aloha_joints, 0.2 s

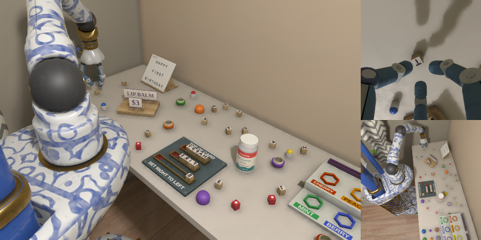R joints -48 58 -23 75 25 52 66, 532 318 789, 0 0 -100, 69 -73 0, 27, tips 0 -21 147, 18 10 147, -19 10 147. Torso joints 507. Base. Camera -340 -463 1361, 75 34 -56, 42 -91 0
[-0.830, 1.020, -0.403, 1.302, 0.433, 0.903, 1.147, 0.19, 0.000, -0.021, 0.147, 0.018, 0.010, 0.147, -0.019, 0.010, 0.147, 0.507, 0.000, 0.000, 0.000]

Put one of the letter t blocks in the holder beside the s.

[-0.834, 1.032, -0.403, 1.297, 0.439, 0.897, 1.166, 0.22, 0.000, -0.023, 0.147, 0.020, 0.011, 0.147, -0.021, 0.011, 0.147, 0.507, 0.000, 0.000, 0.000]
